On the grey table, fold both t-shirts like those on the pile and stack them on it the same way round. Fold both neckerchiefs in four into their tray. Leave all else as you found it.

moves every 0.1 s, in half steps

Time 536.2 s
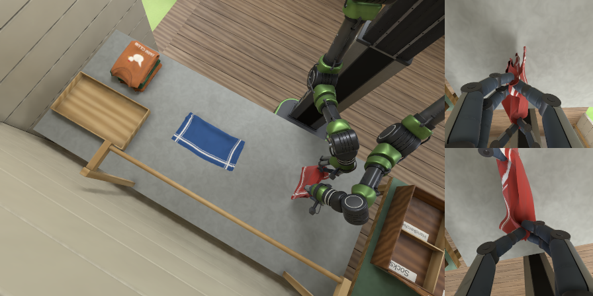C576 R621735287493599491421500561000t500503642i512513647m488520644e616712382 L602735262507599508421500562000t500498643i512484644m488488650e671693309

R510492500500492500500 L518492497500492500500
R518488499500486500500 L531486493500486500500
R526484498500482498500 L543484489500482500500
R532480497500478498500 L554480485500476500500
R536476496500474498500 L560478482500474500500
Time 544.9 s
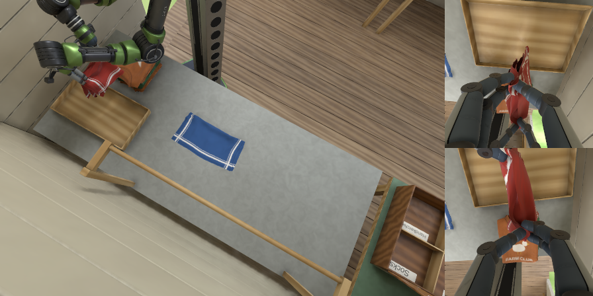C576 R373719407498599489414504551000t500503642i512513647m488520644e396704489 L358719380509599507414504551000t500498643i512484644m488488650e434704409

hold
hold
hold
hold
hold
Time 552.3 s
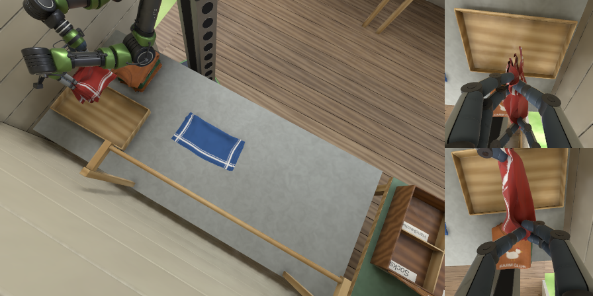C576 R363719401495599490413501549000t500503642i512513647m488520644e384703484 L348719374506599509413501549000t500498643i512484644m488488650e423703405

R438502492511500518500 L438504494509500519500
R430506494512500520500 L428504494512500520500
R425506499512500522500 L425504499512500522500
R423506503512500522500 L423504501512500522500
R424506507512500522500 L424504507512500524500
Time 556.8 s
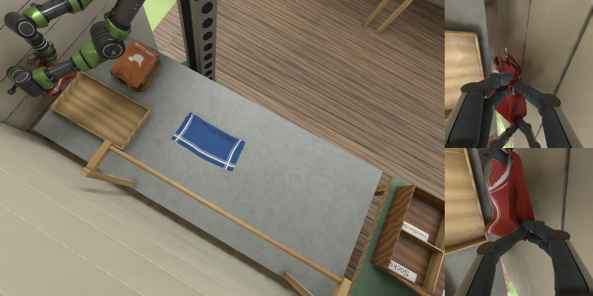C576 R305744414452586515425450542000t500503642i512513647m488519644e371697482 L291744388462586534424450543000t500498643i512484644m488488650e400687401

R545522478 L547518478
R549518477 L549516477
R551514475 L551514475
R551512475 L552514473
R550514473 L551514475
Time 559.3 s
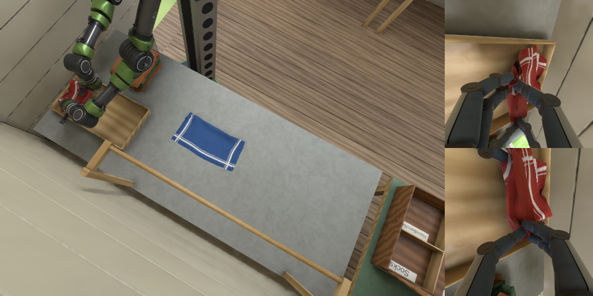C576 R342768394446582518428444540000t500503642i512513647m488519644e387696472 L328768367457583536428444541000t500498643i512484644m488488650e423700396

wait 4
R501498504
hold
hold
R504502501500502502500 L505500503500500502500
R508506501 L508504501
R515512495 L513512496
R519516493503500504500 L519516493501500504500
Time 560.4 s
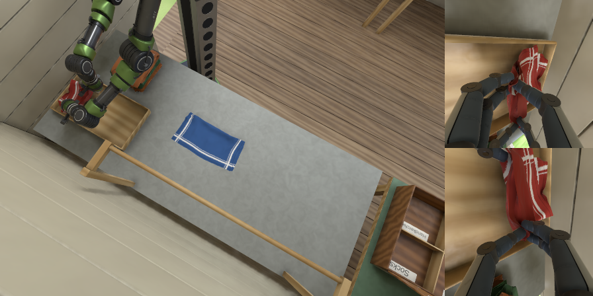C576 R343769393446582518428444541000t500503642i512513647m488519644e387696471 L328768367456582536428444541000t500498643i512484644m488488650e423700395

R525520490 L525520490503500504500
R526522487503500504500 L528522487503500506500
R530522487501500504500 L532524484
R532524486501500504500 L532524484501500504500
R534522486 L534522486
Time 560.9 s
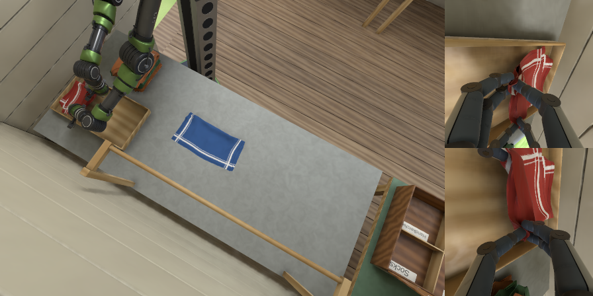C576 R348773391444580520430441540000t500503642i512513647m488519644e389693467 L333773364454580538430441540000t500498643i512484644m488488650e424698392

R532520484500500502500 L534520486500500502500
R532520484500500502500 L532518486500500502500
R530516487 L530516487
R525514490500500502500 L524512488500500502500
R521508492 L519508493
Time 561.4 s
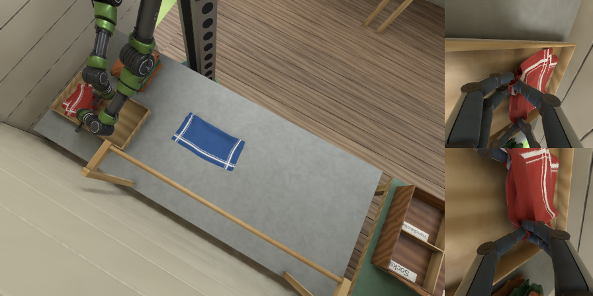C576 R354777387443579520431440540000t500503642i512513647m488519644e391687461 L339777361453580538430440539000t500498643i512484644m488488650e425697389

L513504496
R508500501500500500500
hold
hold
hold
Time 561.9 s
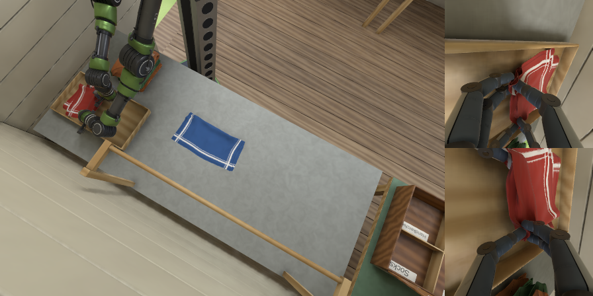C576 R355778386442579520431440539000t500503642i512513647m488519644e391685458 L340778360453579538431440539000t500498643i512484644m488488650e425697388

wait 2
Rt500515491i500479492m500493498 Lt500484489i500506498m500527487
R501496504t500499498i500491496m500497500 Lt500500497i500501500m500513493
R503494504502502500500t500481502i500504499m500501502 L502494502t500518501i500496502m500496496
R503494506t500476503i500510500m500503502 Lt500522502i500494503m500489497
Rt500475503i500513501m500503502 L502494502t500525504i500494503m500486499
R503494506t500487502i500508501 L502494502t500513501m500491500
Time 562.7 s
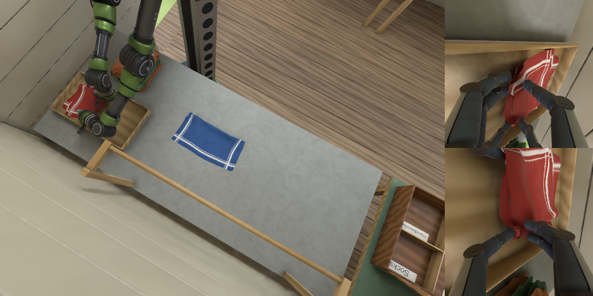C576 R356778386443579521431439539023t500481645i512520646m488521646e391684457 L341778359453579538431440539022t500519645i512479646m488481646e425697388

R503494506t500496500i500503500 L502494502t500505500i500499500m500497500
R503494506500500498500 L502492502498498500500
R503494506t500501500 Lt500499500
R503494504 L502494502
hold
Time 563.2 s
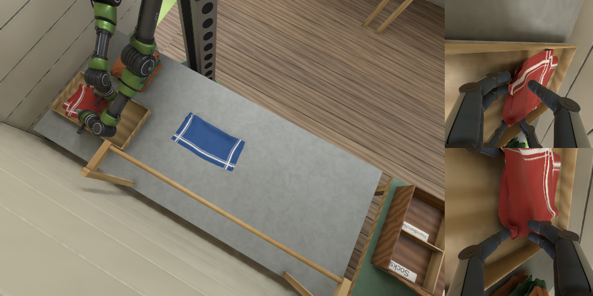C576 R356777387443580522430440539028t500477646i512522647m488522647e391685458 L341777359452580537430440539028t500523645i512478646m488478646e426698389

hold
hold
R507494503 L506494499
R512492500 L514492498
R521488494 L521488492
R529484491 L529484489
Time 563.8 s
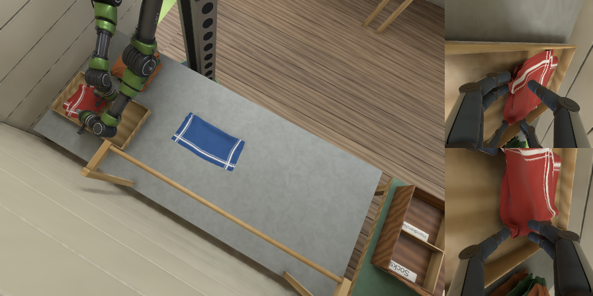C576 R357777386444580522430440539028t500477646i512522647m488522647e392685458 L342776358452580537430440539028t500523645i512478646m488478646e428699390

R533478488 L532478484
R534474488 L534476484
R533470488499500496500 L532470484498500498500
R531468489499500494500 L530468487497500496500
R529464489497500492500 L528466487495500495500
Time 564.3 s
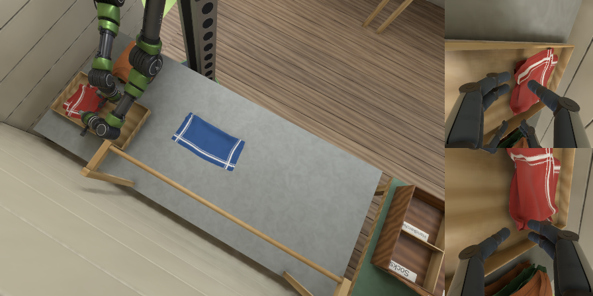C576 R364772383444580521430441539028t500477646i512522647m488522647e394685458 L348772355453580537430441539028t500523645i512478646m488478646e433702392

R527462489497500492500 L526462487495500493500
R525460492495500493500 L527460489495500493500
R525458492495500493500 L524456488495500493500
R523454492495500493500 L523454490497500492500
R521452492497500492500 L521452490497500492500
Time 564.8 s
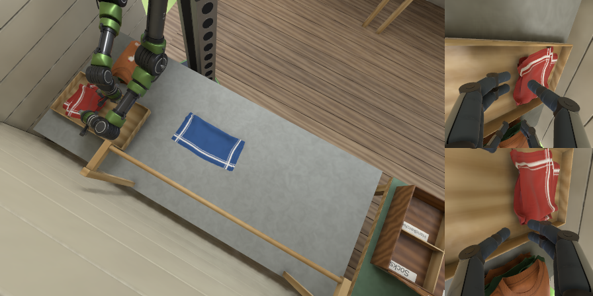C576 R368765380448584519427446541028t500477646i512522647m488522647e396688461 L353765352456583534427445541028t500523645i512478646m488478646e437705395

R517452495497500492500 L517452493497500492500
R513454496497500494500 L513454496497500492500
R510460498497500494500 L510460498497500494500
R508468499 L508468499497500496500
R504478501 L506478501
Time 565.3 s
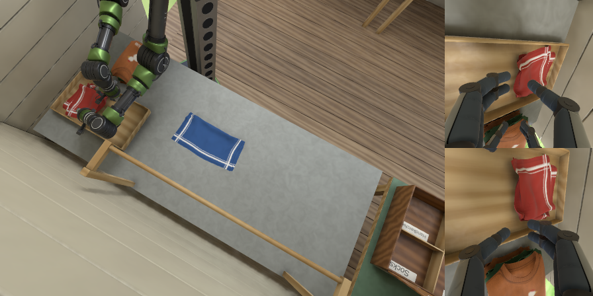C576 R371757379452586517424450542028t500477646i512522647m488522647e396690462 L355757350460586532425449542028t500523645i512478646m488478646e438706397

hold
hold
hold
hold
hold
B499504505
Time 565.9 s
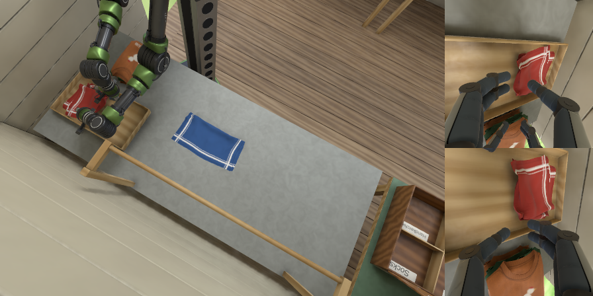C576 R371756379452586517424450542028t500477646i512522647m488522647e396690462 L356756350460586532425450542028t500523645i512478646m488478646e438706397

B496511513
B493520523
B491528533
B489535542
R508500497 B486542550
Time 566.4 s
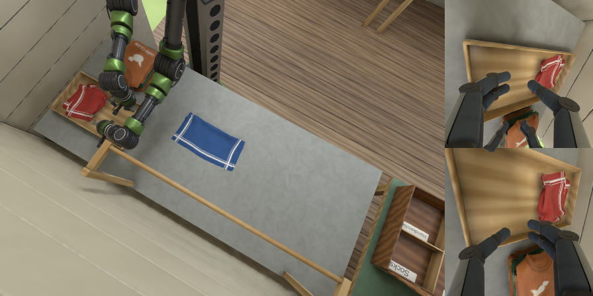C576 R394756362451586512420450534028t500477646i512522647m488522647e408690450 L382756332457586527421450534028t500523645i512478646m488478646e456706389

B483548557
B481552563
B479556568
B478559571
B477561573
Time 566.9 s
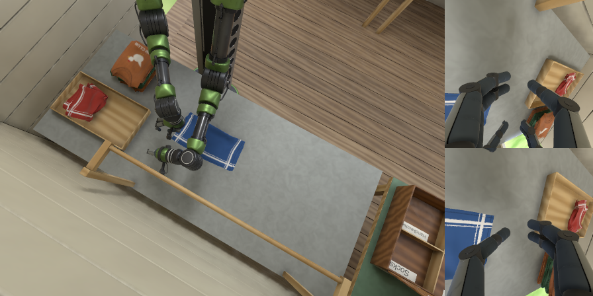C576 R450756335449586500415450514028t500477646i512522647m488522647e441689424 L445756303452586517415450514028t500523645i512478646m488478646e501706376

B477561574
B477560574
B478558571
B479556568
B481552563
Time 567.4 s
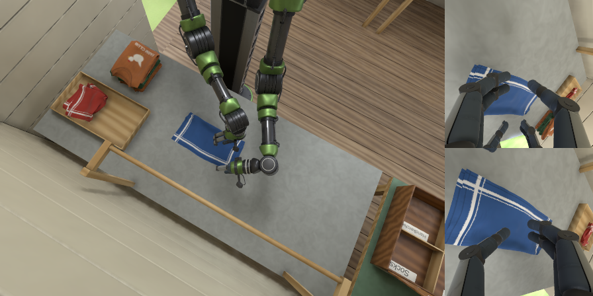C576 R515756321451586487414450492028t500477646i512522647m488522647e484690406 L518756289449586504414449492028t500523645i512478646m488478646e555706374

B483547557
L496498503 B485541550
B488535542
B491528534
B494520524
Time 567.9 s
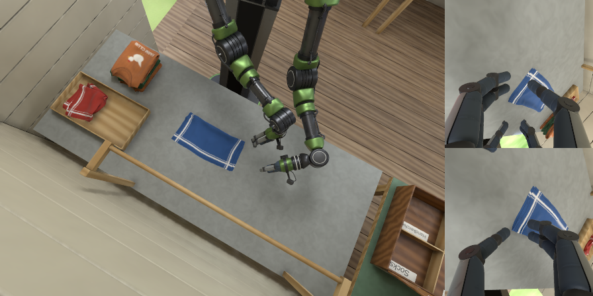C576 R557756322453586480416450479028t500477646i512522647m488522647e515690400 L565756290449586496416449479028t500523645i512478646m488478646e590706381

B496512514
hold
hold
hold
hold
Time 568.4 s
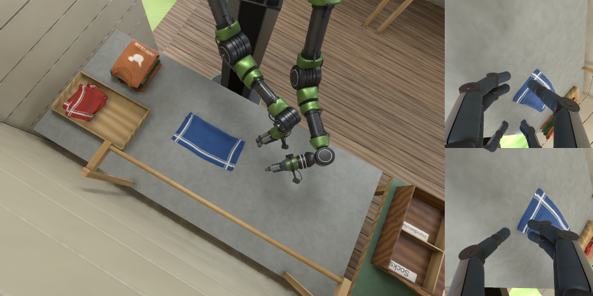C576 R559756322454586479416450477028t500477646i512522647m488522647e519690399 L568756291449586495416450478028t500523645i512478646m488478646e595706382

hold
hold
hold
hold
hold
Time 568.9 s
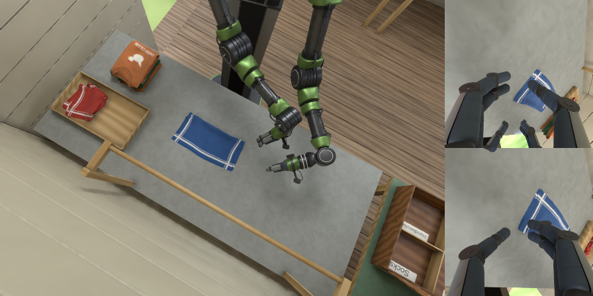C576 R560756322454586479417450477028t500477646i512522647m488522647e520689399 L569756291449586495417449478028t500523645i512478646m488478646e595706382

R483498505500504498500t500498500i500502500m500502500 L493498507500502498500t500503500i500496500m500497500
R470498505501508494500t500489500i500510500m500511500 L490498514497506496500t500512500i500488500m500488500
R448498507500514490500t500484500i500515500m500516500 L482498523497510492500t500515500i500484500m500485500
R428498506502518487500 L475498531494514489500t500512500i500488500
R408500508501524484500 L464498541494516487500m500493500
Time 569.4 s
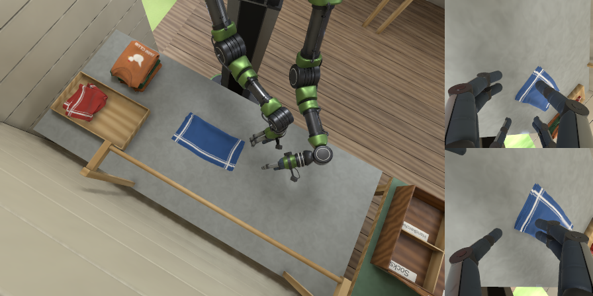C576 R553756323457589483413454483057t500462646i512536647m488536647e515694401 L566756294452588496414452483057t500538645i512464647m488464646e594707384

R396500508501528482500 L457500546493518485500
R390502507501530480500m500501500 L452500553493520485500
R389502505501530480500 L449502555493522485500
R389504501501530480500 L445502558493522485500
R390504498503530481500 L443504558493522485500
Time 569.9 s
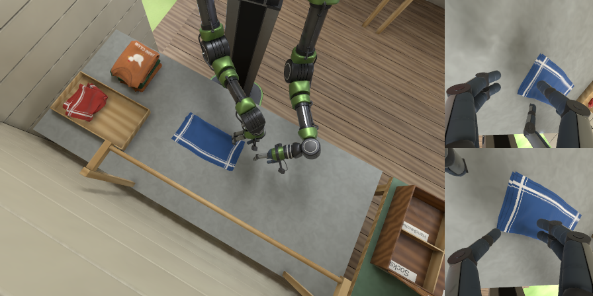C576 R532757323467594491406467501060t500461646i512537647m488538647e501702407 L557756303461592498408461497059t500539645i512462646m488462646e590710391

R386506497503532479500 L439506561493524483500
R383506494503532479500 L434506566493526481500
R375510491501532480500 L429510571492528479500
R372512487501532480500 L424512576490528477500
R372518487501532480500 L420516579490530477500
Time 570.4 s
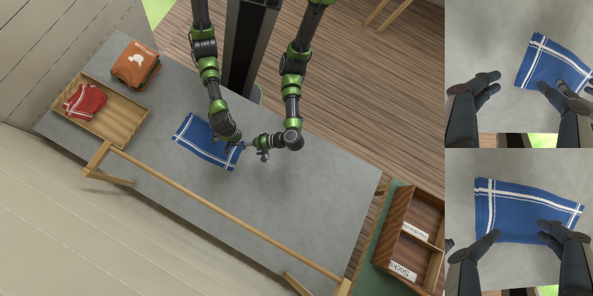C576 R510759321479598498404480520060t500461646i512537647m488538647e490706411 L545759316474596498405474515059t500539645i512462646m488462646e585713399

R378520484502534477500 L416518581490530477500
R390522486502534477500 L414520580490530479500
R407524488501532480500 L412522576490528479500
R431524489501528482500 L411524570491526481500
R452524494500522486500 L410526566493524483500
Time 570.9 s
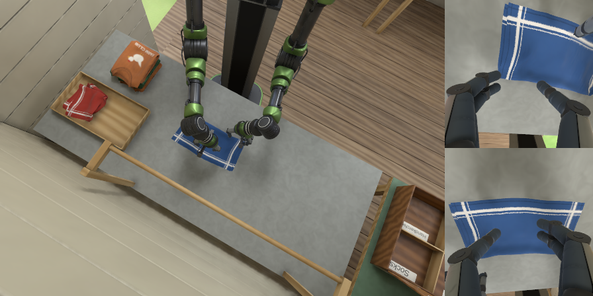C576 R491763318493600502409493540060t500461646i512537647m488538647e481706411 L528763330487599496407489534060t500539645i512462646m488462646e582714407

R467526496500516490500 L407526563493520485500
R477528498501512494500 L405528563494518487500
R482532499501510494500 L407532559494518489500
R487536498499508494500 L412536556494518489500
R492542499499508494500 L425542547496514490500
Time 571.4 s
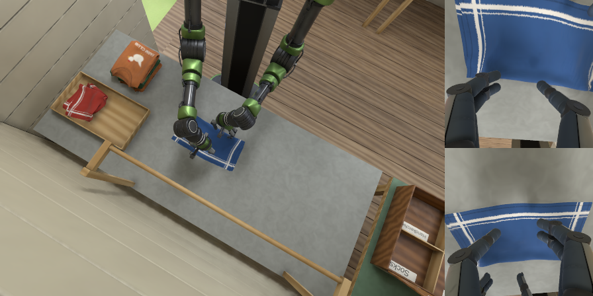C576 R487769318499600503412497547060t500461646i512537647m488538647e478706410 L511769341496600493411500546060t500539645i512462646m488462646e578714408

R496548501 L438548539497510494500
R500548502 L454548528
R502542502 L469544520
R502528502 L482530511
R502516502
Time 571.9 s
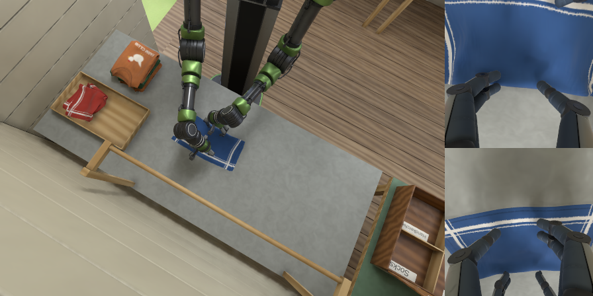C576 R487777317500600503413498549060t500461646i512537647m488538647e478706409 L503777345498600492413502549060t500539645i512462646m488462646e575714407

hold
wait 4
L502500502
R502498502 L504500501
hold
hold
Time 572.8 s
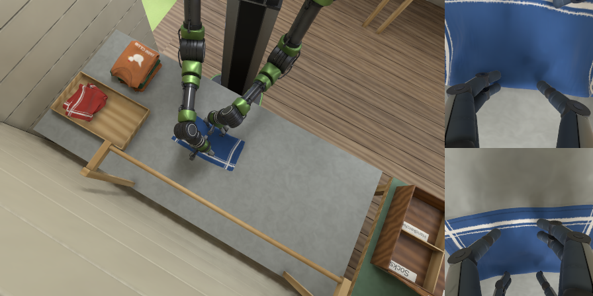C576 R487778317500600503413499549060t500461646i512537647m488538647e478706409 L503778345497600492413502549060t500539645i512462646m488462646e575714407

R502498500
hold
hold
hold
R501500504 L500500502
R503510504 L500510502
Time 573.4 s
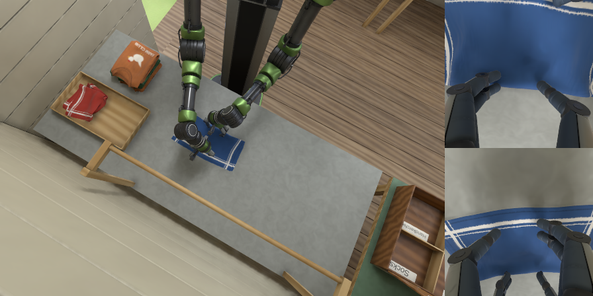C576 R487778317500600503413499549060t500461646i512537647m488538647e478705409 L503778345497600492413502549060t500539645i512462646m488462646e575714407

R503522506 L501520504
R505532505 L501528504
R505534503 L501530504
R505530503 L501518504
R503520504 L501506504
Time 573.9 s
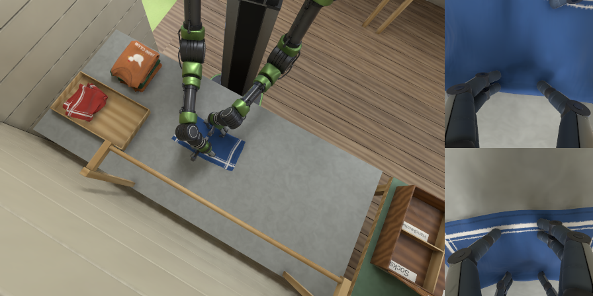C576 R488783317500600503413499549059t500462645i512538646m488538647e478705408 L503783345497600492413502549060t500539645i512462646m488462646e574713407

R501516504
R501514504
R501510504 L500502500
R501508504 L500504498
hold
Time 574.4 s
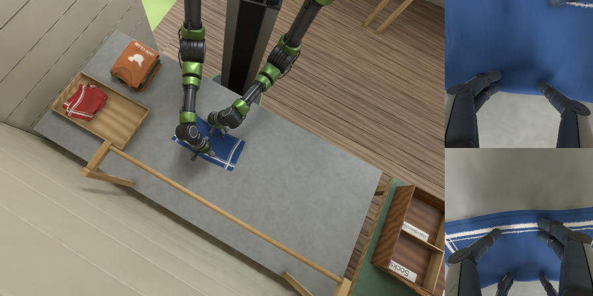C576 R488783317501600502413499549059t500462645i512538646m488538647e478705408 L503783346497600492413502549060t500539645i512462646m488462646e574713407

Rt500498501 L502502500
hold
Rt500497501
hold
L500500500
Rt500503501i500496501m500496500 Lt500496500i500504500m500504500
R501506504t500505500i500495500m500495500 L500502500t500495500i500505500m500505500
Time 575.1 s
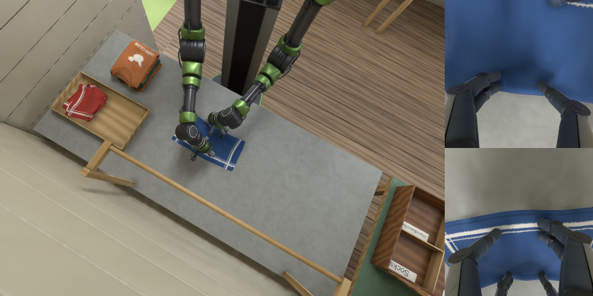C576 R488783317501600502413500549059t500462646i512538646m488538647e478705408 L503783346497600492413501549059t500538645i512463646m488463646e574713407

Rm500495500 L500504500i500505500
R499506504t500505500i500495500m500495500 Lt500495500i500505500m500505500
Rt500505500i500495500m500495500 L500506502t500495500i500505500m500505500
Rt500505500i500495500m500495500 Li500505500
Rt500505500i500495500m500494500 Lt500495500i500505500m500505500
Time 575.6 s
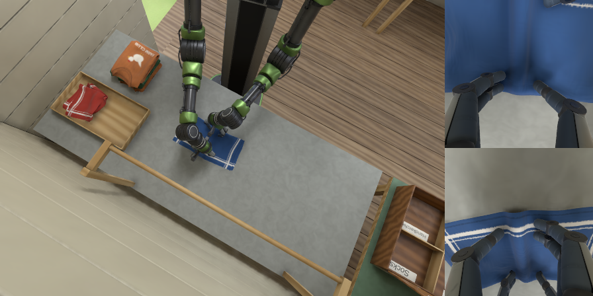C576 R488783317501600502413499549047t500467646i512532646m488531647e478705408 L503783345497600492413501549046t500532645i512471647m488468646e574713407

Rt500505500i500495500m500494500 Li500505500
Rt500505500i500495500m500494500 Lt500496500i500505500m500504500
Rt500505500i500495500m500494500 Lt500496500i500505500m500504500
Rt500505500i500495500m500494500 L502504502500500498500t500496500i500505500m500504500
Rt500505500i500496500m500494500 Lt500496500i500505500m500504500
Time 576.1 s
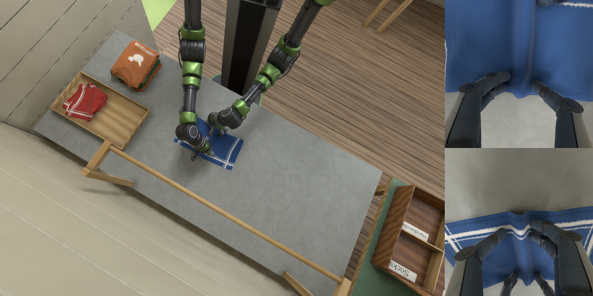C576 R488783317501600502413499549035t500472645i512525646m488523647e478705408 L503783345497600492413501549036t500528645i512478647m488472646e574713407

Rt500505500i500496500m500494499 L502506502t500496500i500505500m500504500
Rt500505500i500496500m500494499 Lt500496500i500505500m500504500
Rt500505500i500496500m500494500 Lt500496500i500505500m500504500
Rt500504500i500496500 Lt500496500i500505500m500504500
Rt500504500i500496500m500495500 Lt500496501i500505500m500504501
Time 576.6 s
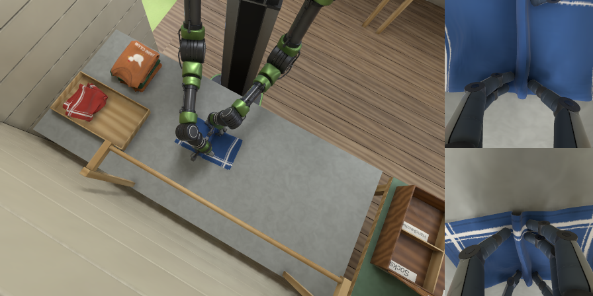C576 R488783317501600502413499549022t500478645i512519646m488515647e478705408 L503783345497600492413502549025t500523645i512485647m488477646e574713407

R499508506t500504501i500496501m500495500 Lt500496501i500505500m500504501
Rt500504501i500496501m500495500 Lt500496500i500505500m500504500
R499506504t500504500i500495500m500495500 Lt500495500i500505500m500505500
Rt500505500i500494500m500494500 Lt500495500i500505500m500505500
Rt500505500i500495500m500494500 Lt500495500i500506500m500505500
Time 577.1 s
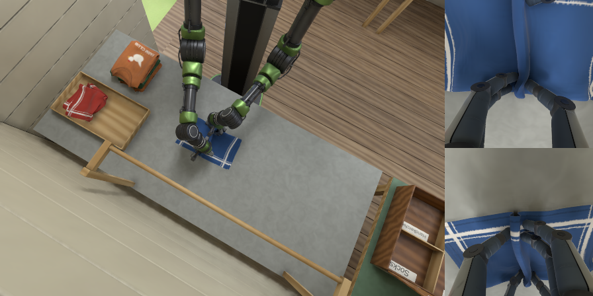C576 R488783317500600502413499549010t500484645i512514647m488508647e478705408 L503783345498600492413502549014t500518645i512491647m488482646e574713407

Rt500505500i500495500m500494500 L502506502t500501500i500507499m500505500
Rt500505500i500495500m500494499 Lt500501500i500508499m500505500
Rt500500499i500495500m500494499 Li500504498m500505500
Rt500499500i500494500m500498499 Lm500505500
R499506504i500494500 L501506504m500505500
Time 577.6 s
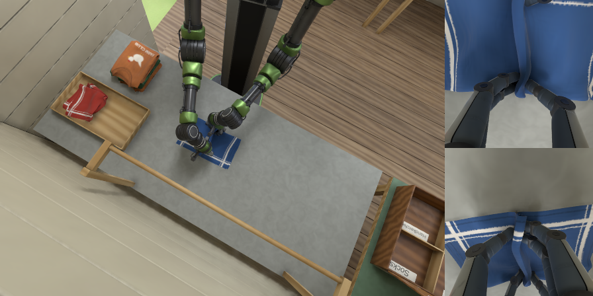C576 R488783317500600503413499549003t500485645i512508647m488504647e478705408 L503783345498600492413502549012t500518646i512492648m488487647e574713407

Ri500494499 Lm500505500
Ri500494500 Lm500501500
Rt500510496i500493496m500491496 L501504504t500490497i500511496m500507497
Rt500519491i500486492m500484492 Lt500481492i500518492m500514494
Rt500525487i500482489m500479489 L501506504t500475487i500523488m500519490
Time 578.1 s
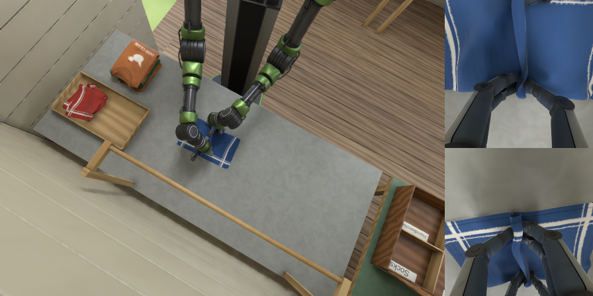C576 R488783317500600503413499549000t500486645i512504646m488503646e478705408 L503783345498600492413502549001t500512644i512497646m488493645e574713407

Lt500480490m500516492
hold
L503504504
hold
L503506504
hold
hold
R500506502
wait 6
R501504504
hold
hold
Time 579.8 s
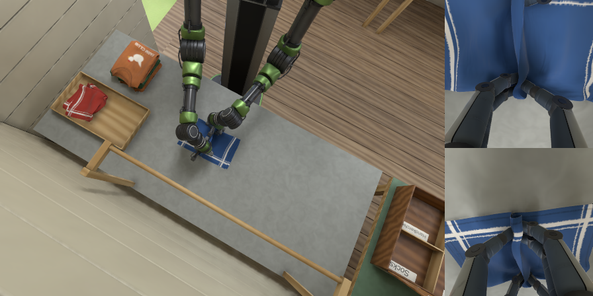C576 R488783318500600503413499549000t500487645i512504646m488503646e478705408 L503784345498600492413502549000t500511643i512497646m488495644e574713407

hold
R498506502
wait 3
R500504502
hold
hold
R498500502 L503500504
R498494502 L503494504
R498486502502502500500 L503486504
R498476502 L502476502500500502500
R499466504502502498500 L500466502
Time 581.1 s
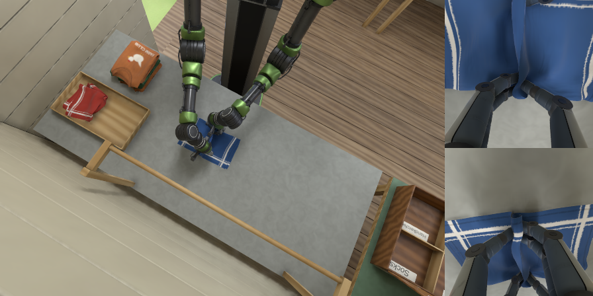C576 R488782318500600504413499549000t500487645i512503646m488503647e478705408 L503782345498600492413502549000t500511643i512497646m488495644e574714407

R501460504502500498500 L502460502
R501458504502500498500 L500458502
R500458502502500498500 L502458502500502502500
R498460502 L502460500
R498464502504500497500 L502464500
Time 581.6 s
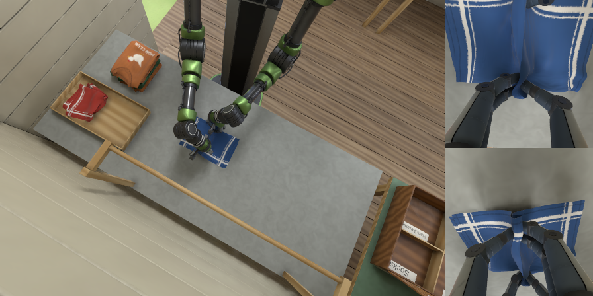C576 R488775318502600505413499549000t500487645i512503646m488503647e478706410 L503775345496600492413501549000t500511643i512497646m488495644e575714408

R500470502 L500470500
R500476502 L500476502
L500484502
R500490502
hold
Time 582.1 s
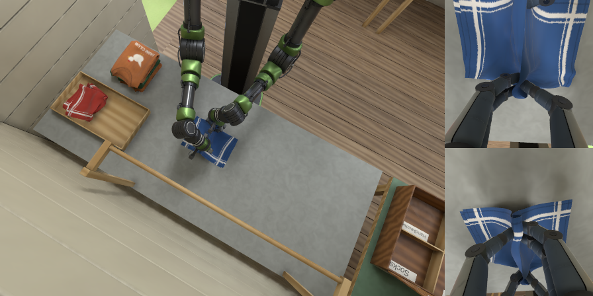C576 R488770318503600506413499549000t500487645i512503646m488503647e478706409 L503770345496600492413500549000t500511643i512497646m488495644e575714408

hold
hold
R500490502500502498500 L500490502498500500500
R500480502 L500480502
R500466502 L500466502
R500454502499500496500 L500452502498500498500
